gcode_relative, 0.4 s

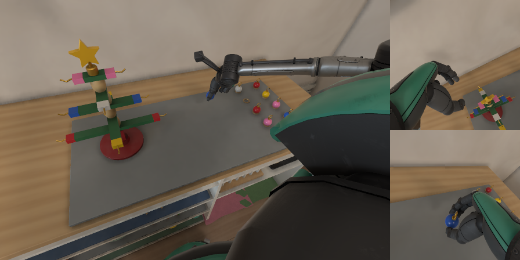R 479 -487 128, 25 14 -96, 46 -89 -1, 27, tips 15 23 124, 24 65 126, 6 65 125, -10 43 57, -22 41 52. L 588 -69 577, -5 -21 -98, -96 29 -1, 42, tips 15 -18 124, 24 -75 125, 6 -76 125, -10 -40 66, -21 -39 60. Base. Head -40 46. Camera 97 -52 576, 47 -45 -76, -64 -76 5

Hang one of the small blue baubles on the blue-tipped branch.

T1 G91 G1 X21.8 Y102.0 Z28.2 A-0.2 B-0.6 C22.1 S12.8
T2 G91 G1 X0.0 Y0.0 Z0.0 A0.0 B0.0 C0.0 S41.9
